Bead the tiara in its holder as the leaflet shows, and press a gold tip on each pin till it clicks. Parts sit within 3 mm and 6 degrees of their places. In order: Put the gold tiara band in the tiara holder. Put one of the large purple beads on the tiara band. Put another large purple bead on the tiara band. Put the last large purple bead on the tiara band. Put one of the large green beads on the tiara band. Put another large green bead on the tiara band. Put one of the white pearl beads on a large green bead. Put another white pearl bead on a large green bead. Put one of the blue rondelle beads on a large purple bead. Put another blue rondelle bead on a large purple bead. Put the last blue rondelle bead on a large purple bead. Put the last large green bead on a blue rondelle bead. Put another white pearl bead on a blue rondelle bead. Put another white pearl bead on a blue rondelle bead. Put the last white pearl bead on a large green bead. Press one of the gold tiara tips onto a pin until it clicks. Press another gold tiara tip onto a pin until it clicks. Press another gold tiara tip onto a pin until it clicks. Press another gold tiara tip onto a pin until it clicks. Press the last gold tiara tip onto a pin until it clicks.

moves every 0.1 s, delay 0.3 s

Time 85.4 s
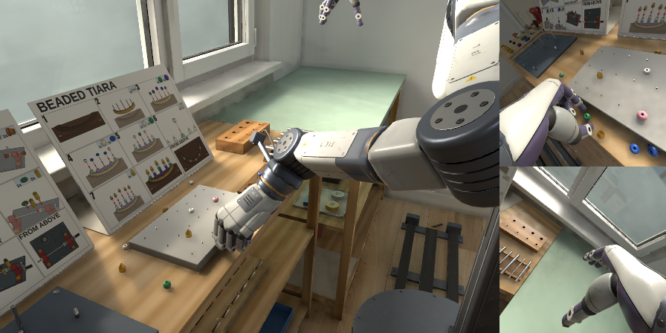C526 R568531564500600500411500545096t515488623i521606624m504606625r487607622l472604602e661503593 L489616401487597520584500554011t515471624i515435625m506456574r490460566l478461560e555538337

Lt500497500i500502500
Lt500497500
Lt500501500i500501500
Lt500497499i500504499m500500498r500500499l501500499
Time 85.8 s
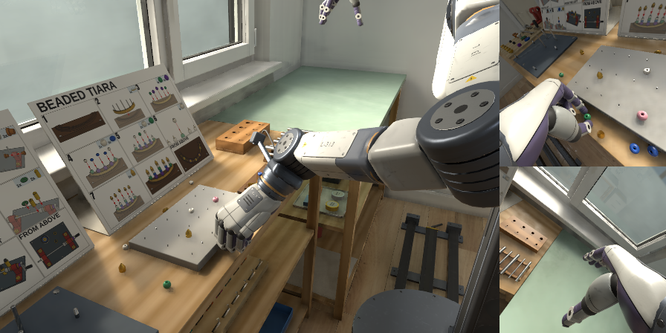C526 R568531564500600500411500545096t515488623i521606624m504606625r487607622l472604602e661503593 L489616401487597520584500554004t515467624i516441625m506456574r490460566l478461560e555538337

Li501504499m500500497r500500497l501500497
Lt501495499m500500497
Lm500500497r500500497
Lm500500497r500499498l500499498
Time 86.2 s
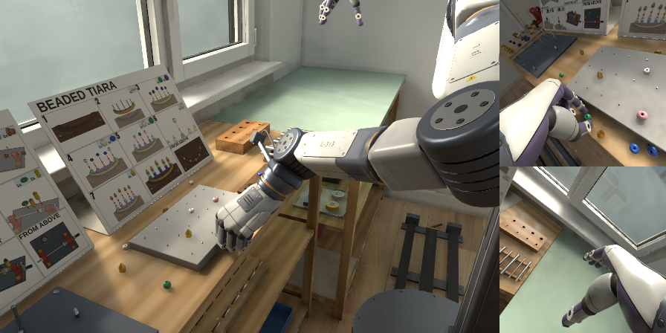C526 R568531564500600500411500545096t515488623i521606624m504606625r487607622l472604602e661503593 L489616401487597520584500554002t515467624i516442625m506456573r490460565l479461558e555538337

Lr500499498
Lm500500498
L500497500
L500490501
L501483504
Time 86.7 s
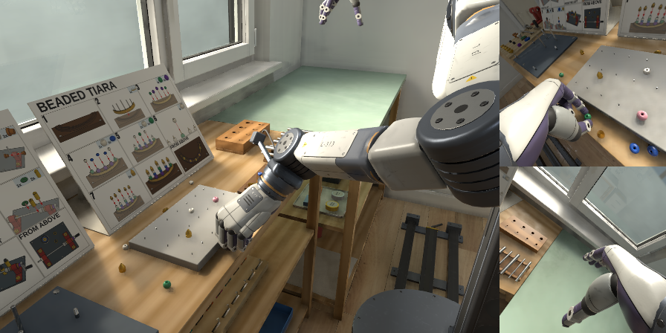C526 R568531564500600500411500545096t515488623i521606624m504606625r487607622l472604602e661503593 L489616401487597520584500554002t515466624i516442625m506456569r490459562l479460555e555538337

L502479510
L505481516500501499500
L506485519500505500500
L508488526500510500500
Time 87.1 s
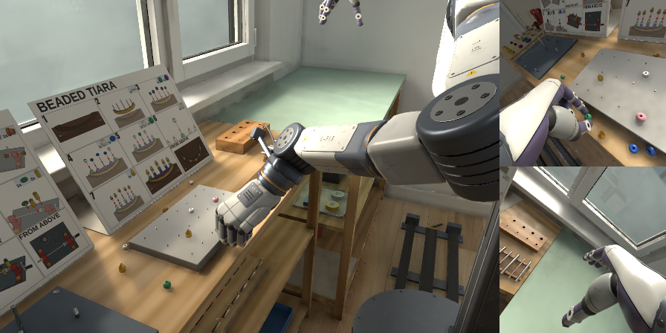C526 R568531564500600500411500545096t515488623i521606624m504606625r487607622l472604602e661503593 L489612402486597520584500555001t515465624i516442625m507456568r490459561l479460555e554535337

L511489537500513500500
L514488548500515500500
L516488553500516500500e493535520
L517488555500516500500
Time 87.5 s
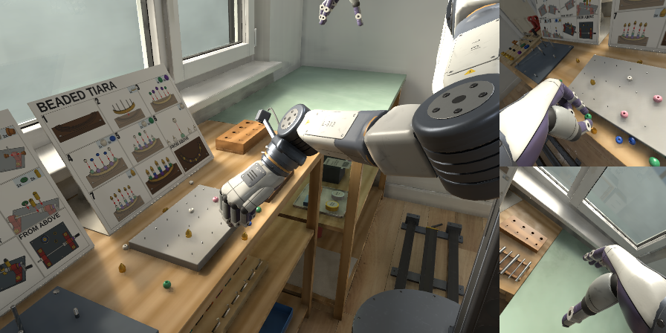C526 R568531564500600500411500545096t515488623i521606624m504606625r487607622l472604602e661503593 L492606410488597521588500547001t515466624i516442625m507456568r490459561l479460555e553540339

L516487555500516500500
L516488554501516500500
L516487555501516500500
L517488555500516500500
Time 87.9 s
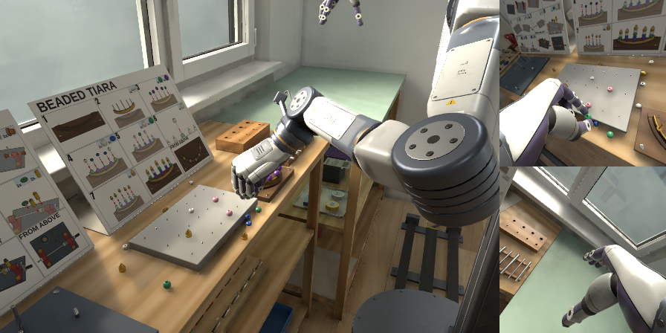C526 R568531564500600500411500545096t515488623i521606624m504606625r487607622l472604602e661503593 L498601430493597523596500528001t515466624i516442625m507456568r490459561l479460555e550554348

L517487555500516500500e481525541
L517487555500516500500
L516487554501516500500
L514490548501515499500
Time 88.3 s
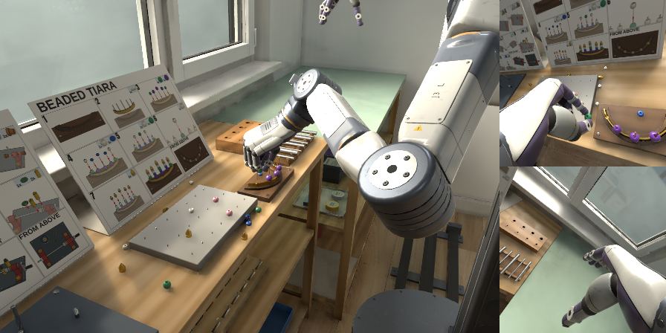C526 R568531564500600500411500545096t515488623i521606624m504606625r487607622l472604602e661503593 L505596451498597524600500507001t515466624i516442625m507456568r490459561l479460555e544566362

L511495536500514500500
L508503525500510500500
L506512519
L505518514
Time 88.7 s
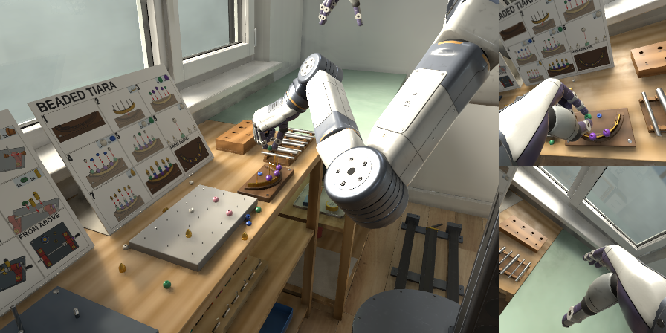C526 R568531564500600500411500545096t515488623i521606624m504606625r487607622l472604602e661503593 L511592471504597524599500487001t515466624i516442625m507456568r490459561l479460555e539572377

L503520509
L501516504
Le500499498
hold
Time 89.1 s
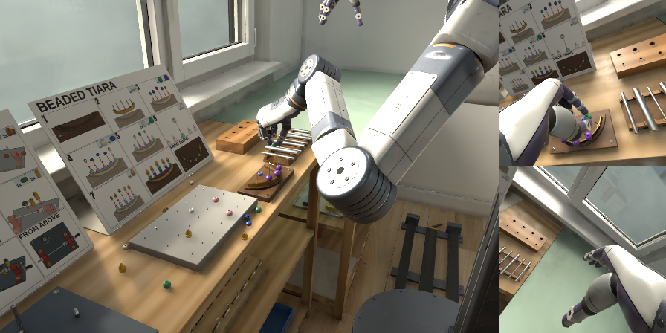C526 R568531564500600500411500545096t515488623i521606624m504606625r487607622l472604602e661503593 L513595478505597524598500480001t515466624i516442625m507456568r490459561l479460555e539574381

hold
L501500500
hold
hold
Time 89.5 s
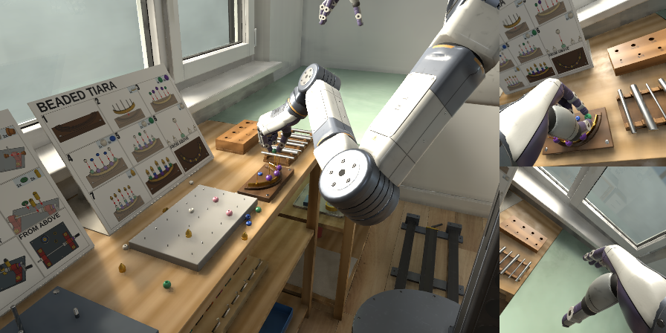C526 R568531564500600500411500545096t515488623i521606624m504606625r487607622l472604602e661503593 L513599479505597524598500480001t515466624i516442625m507456568r490459561l479460555e540575381

L500503499
L500505498
L501507499
L500506500
L500509500
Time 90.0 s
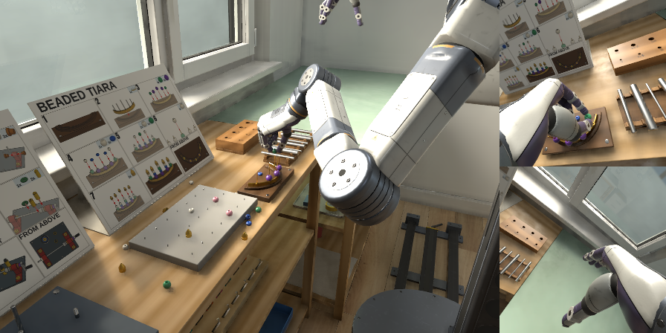C526 R568531564500600500411500545096t515488623i521606624m504606625r487607622l472604602e661503593 L513600479505597524598500480001t515466624i516442625m507456568r490459561l479460555e540575381

L500513499
L500516499
L500515500t501498499i500503499
L500509500t500499500i500501500
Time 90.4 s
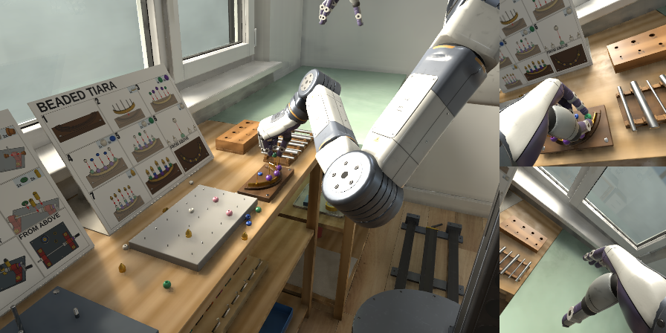C526 R568531564500600500411500545096t515488623i521606624m504606625r487607622l472604602e661503593 L513604478505597524598500480001t515466624i516442625m507456568r490459561l479460555e542576380

L500504500t500501500i500499500
Lt500503500i500497500
Lt500505500i500495500
Lt500504500i499494500m500500501r500500501l500500501
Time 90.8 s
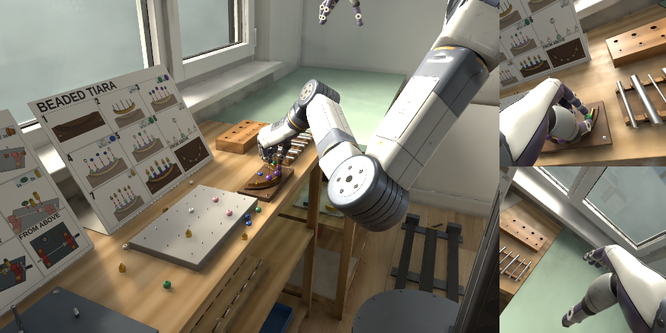C526 R568531564500600500411500545096t515488623i521606624m504606625r487607622l472604602e661503593 L513608478505597524598500480002t515466624i516442626m507456568r490459561l479460555e543576379

Lm500500502r500500502l500500502
hold
Lt500501500m500500502r500500502l500500502
Lm500500502r500500502
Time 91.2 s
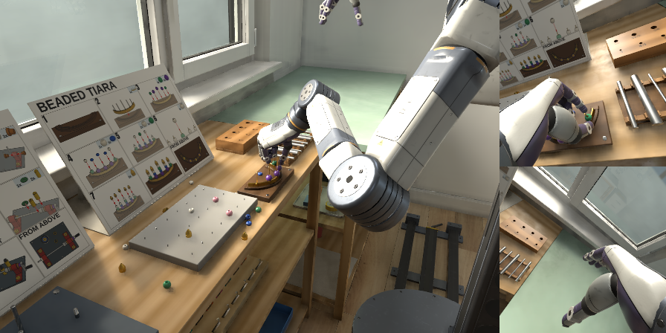C526 R568531564500600500411500545096t515488623i521606624m504606625r487607622l472604602e661503593 L513608478505597524598500480009t515471624i516436625m507456569r490459562l478460556e543576379

Lm500500502r500500502
Lm500500502r500500502l500501501
Lm500500502
hold
L500496500m500500502l501500501
L500489500
L500477500
L500465500
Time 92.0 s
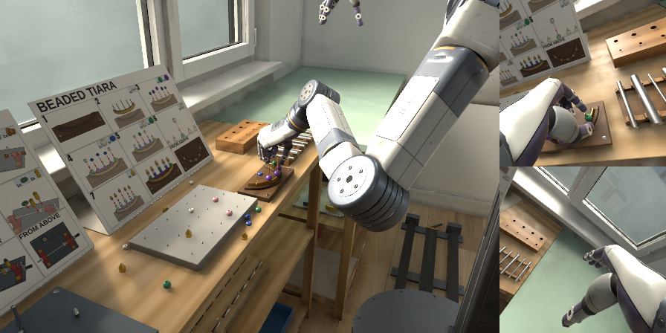C526 R568531564500600500411500545096t515488623i521606624m504606625r487607622l472604602e661503593 L513608478505597524598500480011t515471624i515435625m507456573r490460566l478461559e543576379

L499460497500499500500
L497464489500496500500e488490500
L496476484501491500500e494493495
L496489482502485501500e502499495
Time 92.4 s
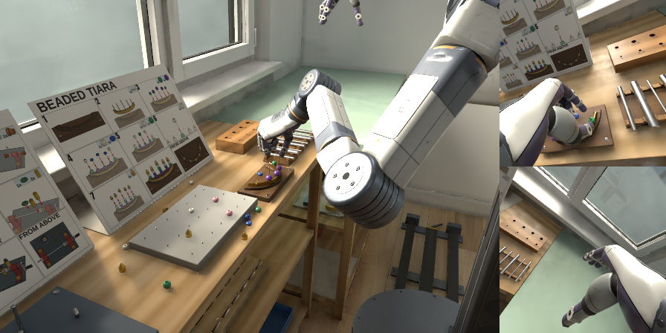C526 R568531564500600500411500545096t515488623i521606624m504606625r487607622l472604602e661503593 L513600478505597524598500480011t515471624i515435625m507456575r490459566l479461560e541575380

L497500482502482501500
L497505480502480501500
L496508478503480501500
L495509476503480502500
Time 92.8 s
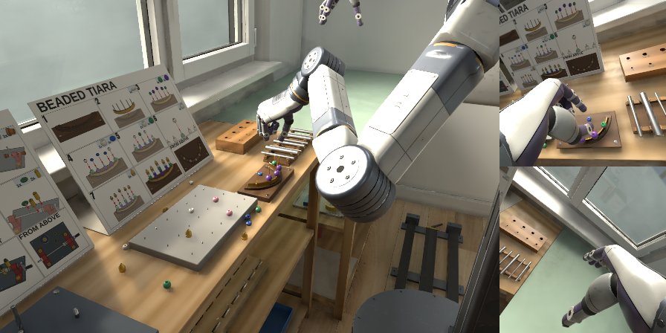C526 R568531564500600500411500545096t515488623i521606624m504606625r487607622l472604602e661503593 L512590472500596526600501494011t515471624i515435625m507456575r490459566l479461560e540574379

L495509476502480502500
L496508476502480502500
L496508477503480501500
L496509477503480501500e511504493
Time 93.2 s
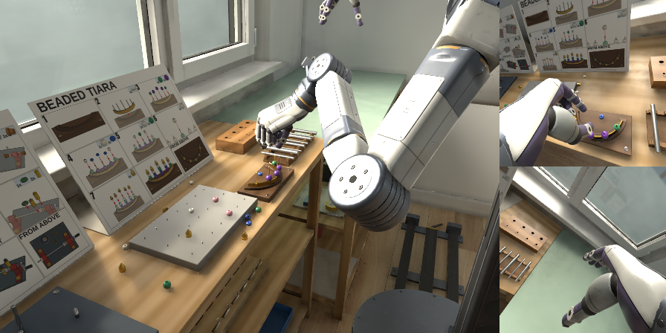C526 R568531564500600500411500545096t515488623i521606624m504606625r487607622l472604602e661503593 L510592465493595529598502517011t515471624i515435625m507456575r490459566l479461560e544576377

L496509477502480501500
L495509476502480502500
L495509477502480502500
L495509477502480502500
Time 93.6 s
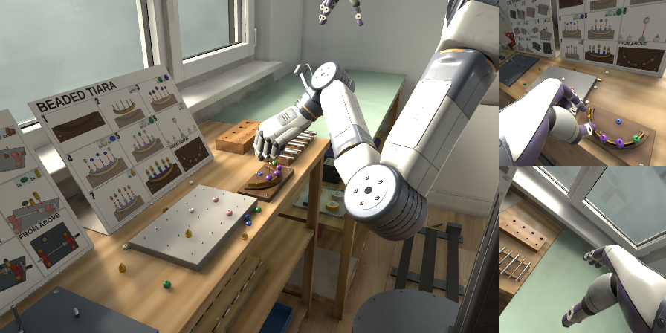C526 R568531564500600500411500545096t515488623i521606624m504606625r487607622l472604602e661503593 L508595456483594529590503543011t515471624i515435625m507456575r490459566l479461560e549578374

L495509478503480501500
L496509478503480501500e510505498
L496508480503480501500e512508504
L497506486503481502500e528523520
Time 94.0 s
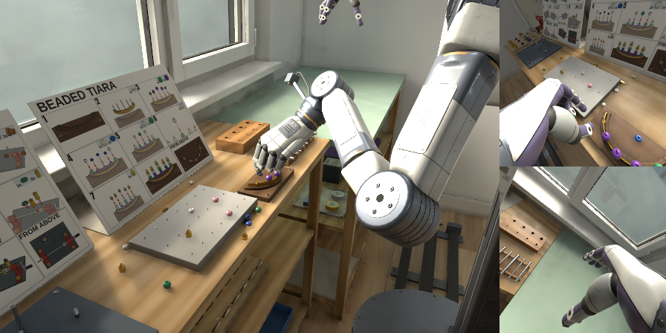C526 R568531564500600500411500545096t515488623i521606624m504606625r487607622l472604602e661503593 L506599446472593526573503568011t515471624i515435625m507456575r490459566l479461560e555580373

L497509487502483501500e541529527
L498515485501487501500e536520516
L497519484500492501500
L498521489
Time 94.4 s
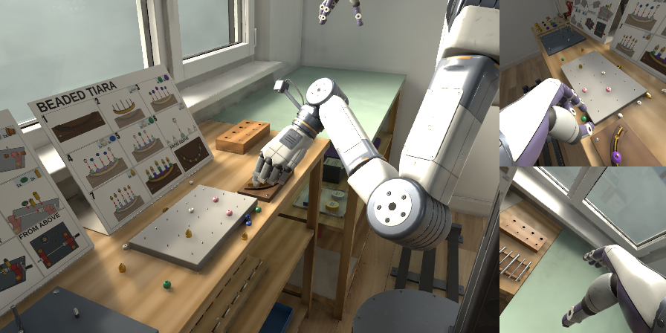C526 R568531564500600500411500545096t515488623i521606624m504606625r487607622l472604602e661503593 L504601439466591523556500583011t515471624i515435625m507456575r490459566l479461560e560584375

L498516494500499500500
L500508498
L500502500
hold
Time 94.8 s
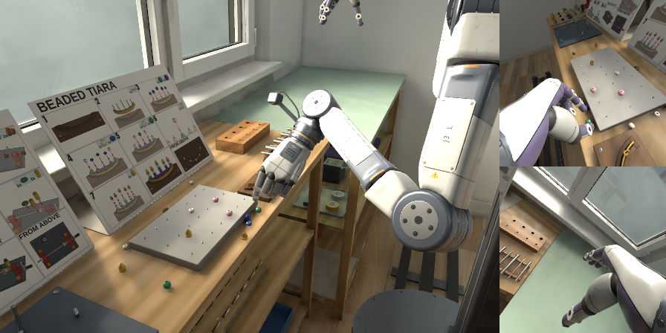C526 R569531564500600500411500545096t515488623i521606624m504606625r487607622l472604602e661503593 L503608434462591519545500589011t515471624i515435625m507456575r490459566l479461560e571589378

hold
L500504500
L500508500
L500511500
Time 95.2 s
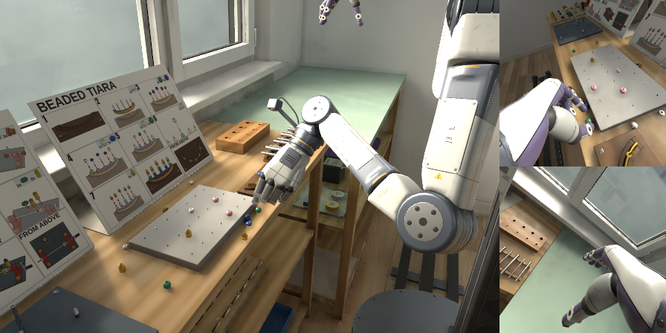C526 R569531564500600500411500545096t515488623i521606624m504606625r487607622l472604602e661503593 L503610433462591519545500589011t515471624i515435625m507456575r490459566l479461560e572589377

L500511500
L500511500
L500509500
L500506500
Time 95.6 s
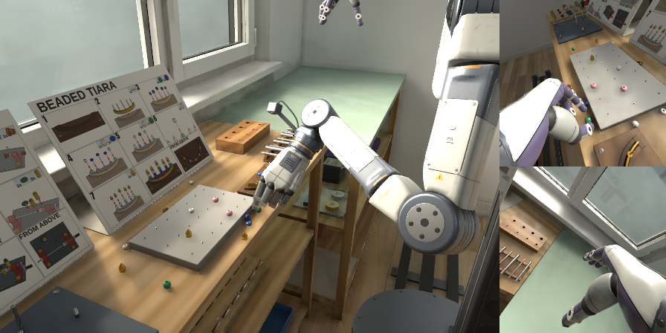C526 R568531564500600500411500545096t515488623i521606624m504606625r487607622l472604602e661503593 L503613433462591519545500589011t515471624i515435625m507456575r490459566l479461560e572589377

hold
hold
Lt499496500i500505500
hold
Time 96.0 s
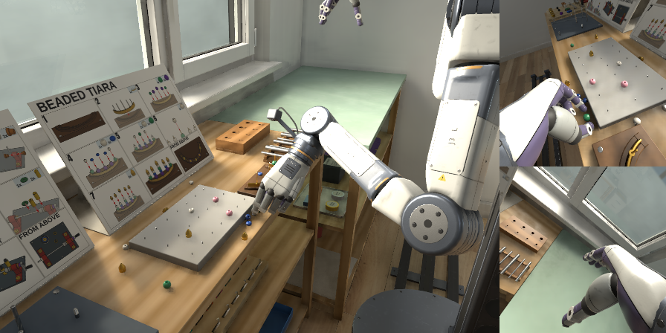C526 R568531564500600500411500545096t515488623i521606624m504606625r487607622l472604602e661503593 L503616433462591519545500589011t515471624i515435625m507456575r490459566l479461560e574590377

Li500505500
Lt500496500i501505500
hold
Lt499496500
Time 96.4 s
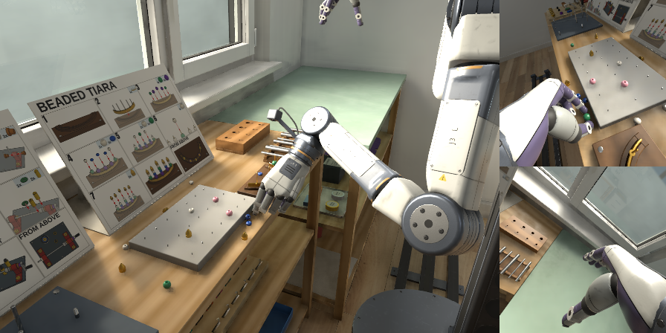C526 R569531564500600500411500545096t515488623i521606624m504606625r487607622l472604602e661503593 L503616433462591519545500589006t516469624i515440626m507456575r490459566l479461560e574590377

Lt499498499i500503499m500500499
Lm500500498r500500498l500500499
Lt499497499i500504499m500500497l500500498
Lr500500498
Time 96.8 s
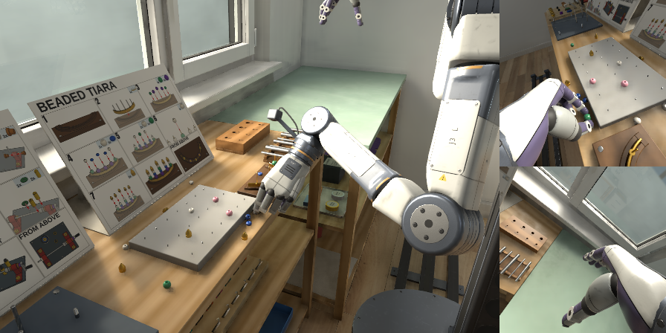C526 R569531564500600500411500545096t515488623i521606624m504606625r487607622l472604602e661503593 L503616433462591519545500589003t516467625i516442626m507456575r490459566l479461560e574590377

Lr500500498
Ll500500499
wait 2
L499495500
L499488499e493498499
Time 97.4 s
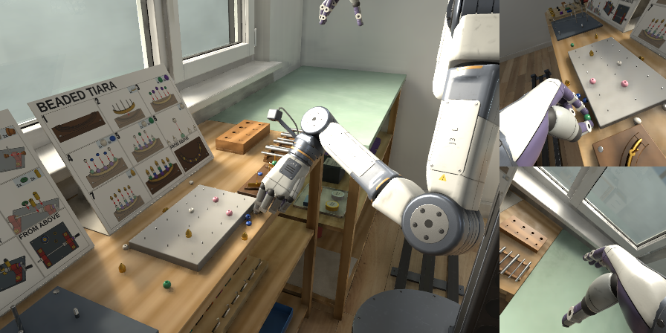C526 R569531564500600500411500545096t515488623i521606624m504606625r487607622l472604602e661503593 L503616433462591519545500589003t516468624i516443626m507456572r490460563l479461557e574590377

L496482498e490497498
L493481495t501496499m500500499
L488484492500502500500t500499500
L483487489500504500500
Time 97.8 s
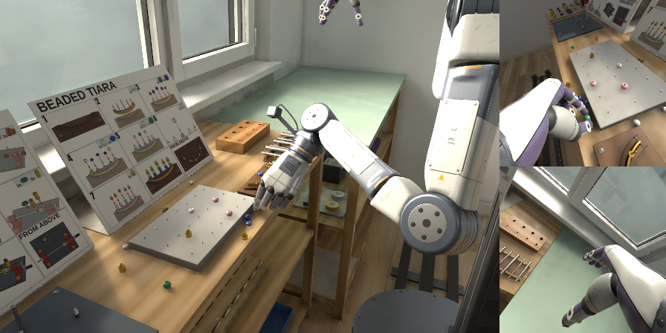C526 R568531564500600500411500545096t515488623i521606624m504606625r487607622l472604602e661503593 L503612433462591519545500589000t515465624i516445625m507456572r490460563l479460557e572589376

L474489483500508500500i500499500m499500503r500500503l500500502
L466490477500510500500t500499501i500497501r500500502
L461492472500512500500r500500502e487477469
L461493473500511500500t500499500m500500501r500500501l500500501e487475470
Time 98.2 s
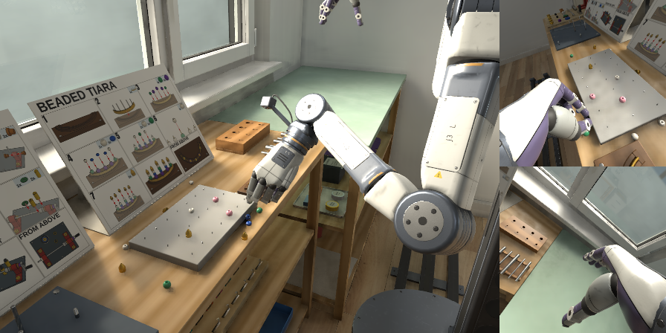C526 R568531564500600500411500545096t515488623i521606624m504606625r487607622l472604602e661503593 L496607429464591521549500587000t515465624i516446625m507456571r490460563l479461557e568586373

L466495476500510501500
L478497485500507501500
L492500494
L499500499500501500500
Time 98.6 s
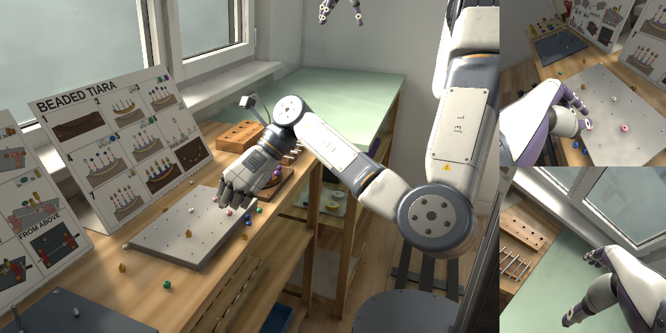C526 R568531564500600500411500545096t515488623i521606624m504606625r487607622l472604602e661503593 L482604419467591526562500579000t515463624i516443626m506456574r490460566l478461559e564577362

L500500500
hold
Lt500504500i499496499
Lt500508500i499492499
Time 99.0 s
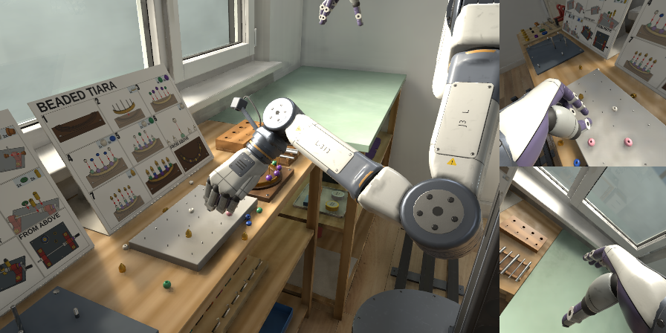C526 R568531564500600500411500545096t515488623i521606624m504606625r487607622l472604602e661503593 L480604418468591527564500577000t515463624i516443626m506456574r490460566l478461559e563576360

hold
hold
hold
hold
hold
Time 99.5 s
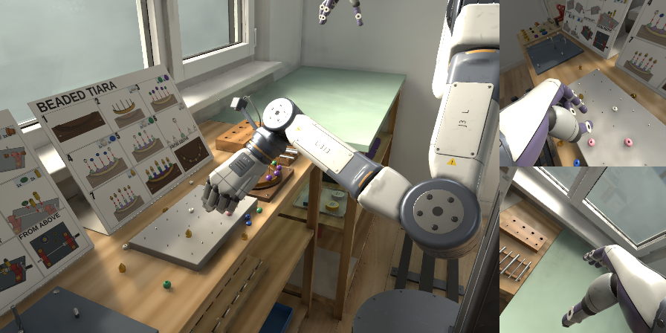C526 R568531564500600500411500545096t515488623i521606624m504606625r487607622l472604602e661503593 L480604418468591527564500577009t515470624i516436625m506456574r490460566l478461559e563576360

L500494500
L500488500
L500484500
L500485500
L501491500
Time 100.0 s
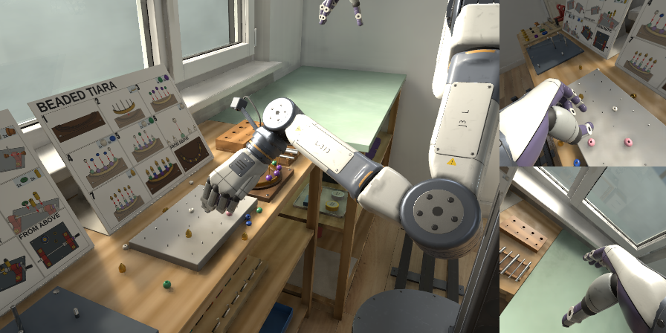C526 R568531564500600500411500545096t515488623i521606624m504606625r487607622l472604602e661503593 L480603418468591527564500577010t515471624i516435625m506456574r490460566l478461559e563576360

L500496500
hold
hold
L501494501
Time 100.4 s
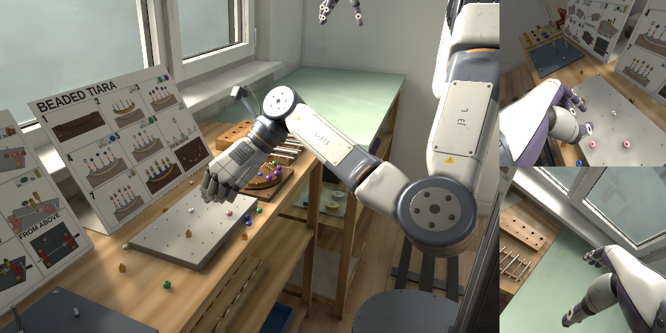C526 R568531564500600500411500545096t515488623i521606624m504606625r487607622l472604602e661503593 L480598418468591527564500577010t515471624i516435625m506456574r490460566l478461559e562575360

L503488502
L507487505498499497500
L510493508495498493500
L510499510493497489500
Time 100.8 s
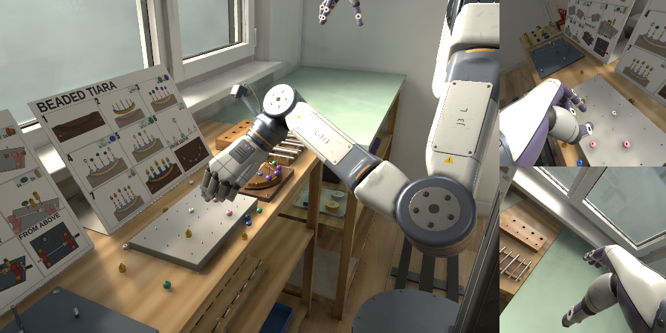C526 R568531564500600500411500545096t515488623i521606624m504606625r487607622l472604602e661503593 L480596418468591527564500577010t515471624i516435625m506456574r490460566l478461559e561575360

L508503509491497487500e476502521
L507504507492498488500e480500518
L505503505494498491500e486500513
L504501510497500494500e485495508
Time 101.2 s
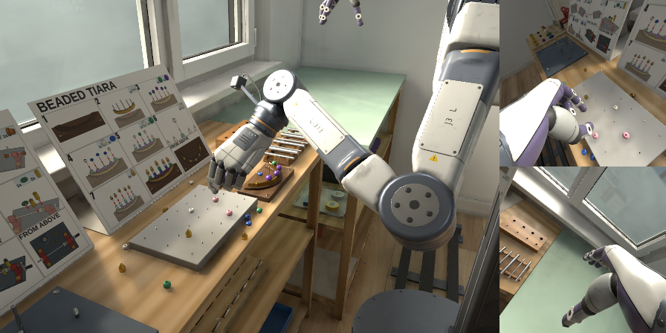C526 R568531564500600500411500545096t515488623i521606624m504606625r487607622l472604602e661503593 L484595421478596519561499579010t515471624i516435625m506456574r490460566l478461559e554576367

L501498522498504496500e464469494
L502500518497503496500e448439479
L506506497495496493500e450426474
L511510489493493489500e464446489
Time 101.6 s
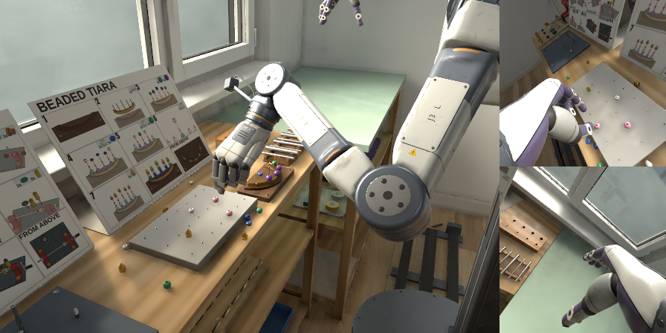C526 R569531564500600500411500545096t515488623i521606624m504606625r487607622l472604602e661503593 L486595425487598513562498578010t515471624i516435625m506456574r490460566l478461559e546573369

L514509498492494486500e467458506
L514509510491496485500e464462520
L513509512490496484500e464461527
L514510513489496483500e467465532
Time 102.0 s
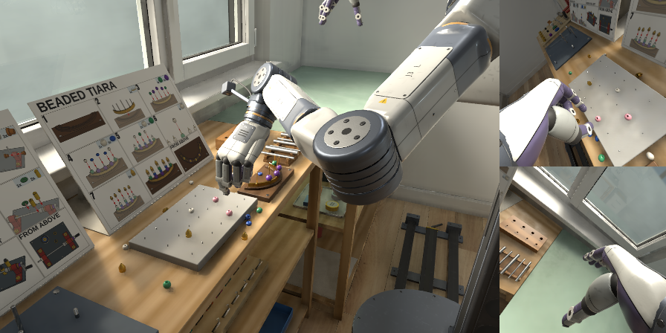C526 R568531564500600500411500545096t515488623i521606624m504606625r487607622l472604602e661503593 L489598425496600505558498581010t515471624i516435625m506456574r490460566l478461559e533554364

L514509512489496483500e472472535
L512509510489496484500e477478536
L510509509489496484500e482484534
L509511509491497487500e487490531
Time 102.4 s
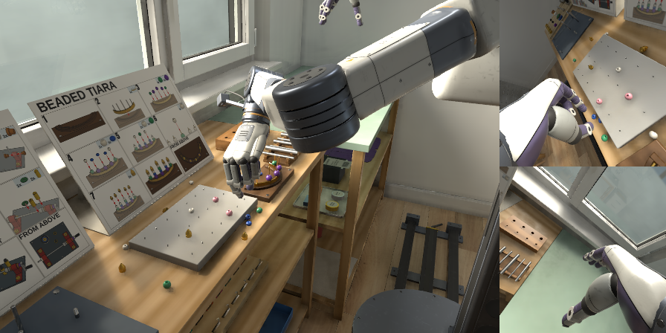C526 R568531564500600500411500545096t515488623i521606624m504606625r487607622l472604602e661503593 L495601429516598492553498585010t515471624i516435625m506456574r490460566l478461559e520540373

L509514509494498490500e491496527
L508517507497499494500e494497520
L506518504e496498514
L503513502e497497509
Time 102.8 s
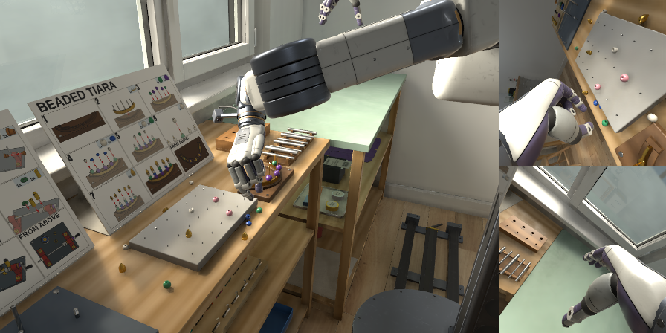C526 R568531564500600500411500545096t515488623i521606624m504606625r487607622l472604602e661503593 L500605432535592480549500587010t515471624i516435625m506456574r490460566l478461559e512533386

hold
hold
hold
L500505500
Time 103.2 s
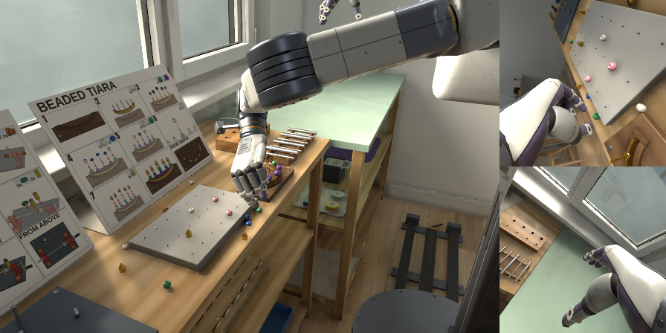C526 R568531564500600500411500545096t515488623i521606624m504606625r487607622l472604602e661503593 L502611433539590479548500588010t515471624i516435625m506456574r490460566l478461559e510532392

L500510500e499500505
L501514500e498500509
L500513500e498499508
L500509500
hold
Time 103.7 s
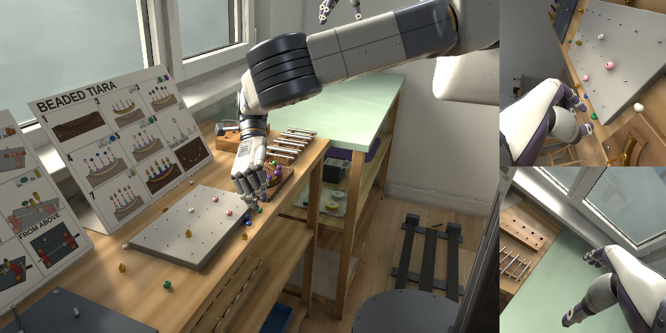C526 R568531564500600500411500545096t515488623i521606624m504606625r487607622l472604602e661503593 L502612433538590479548500588010t515471624i516435625m506456574r490460566l478461559e510532393

hold
Lt500495500i500503500
Li500507500
Li500503500
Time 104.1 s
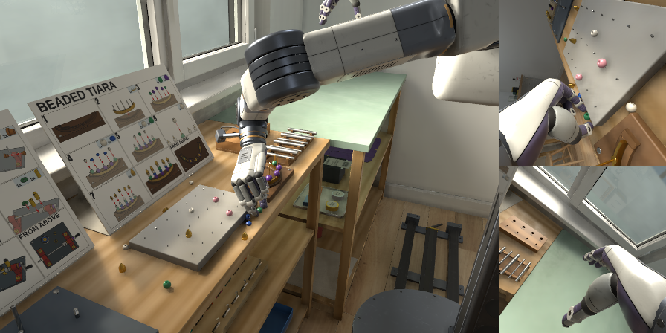C526 R569531564500600500411500545096t515488623i521606624m504606625r487607622l472604602e661503593 L502616433538590479548500588010t515471624i515435625m506456574r490460566l478461559e510532395

Lt500496500i500504500
Lt501500500i500502500
Lt501498499i501504499m500500499r500500499l501500499
Lt501497499i501505499m500500497r500500497l501500498
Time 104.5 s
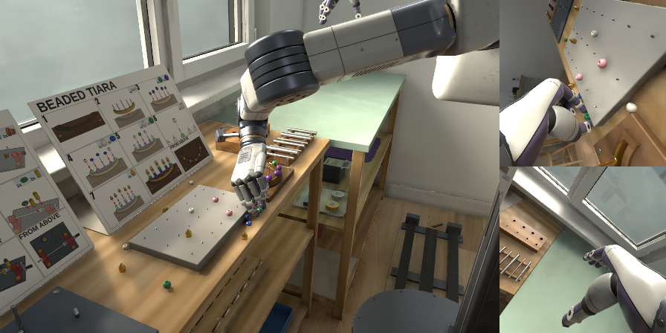C526 R568531564500600500411500545096t515488623i521606624m504606625r487607622l472604602e661503593 L502616433538590479548500588005t515467624i515438625m506456574r490460566l478461559e510532395

Lt500497499l500500497
Lm500500497r500500497
Lm500500498r499499498
Lm500500498l500500499
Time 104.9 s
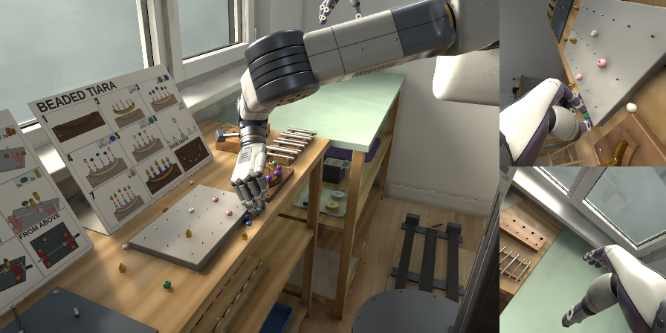C526 R569531564500600500411500545096t515488623i521606624m504606625r487607622l472604602e661503593 L502616433538590479548500588002t516465624i516439625m506456573r490460565l479461559e510532395

hold
L501501500
L501500500e499496502
L501499500502500503500e498490500
L502498500505500508500e499488493
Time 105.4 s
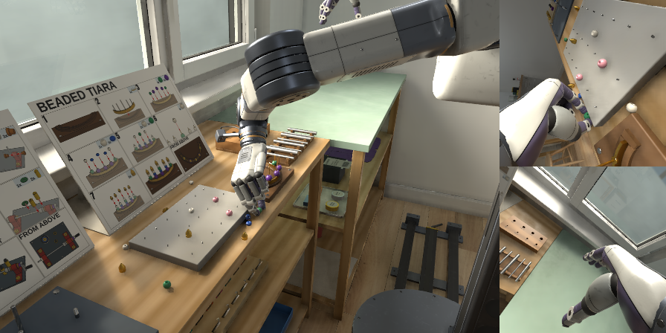C526 R569531564500600500411500545096t515488623i521606624m504606625r487607622l472604602e661503593 L502616433538590479548500588002t515465624i516440625m506456570r490459562l478460556e510532395

L503498499507500513500
L503498498508500515500
L503499498508500516500
L502499498509500516500
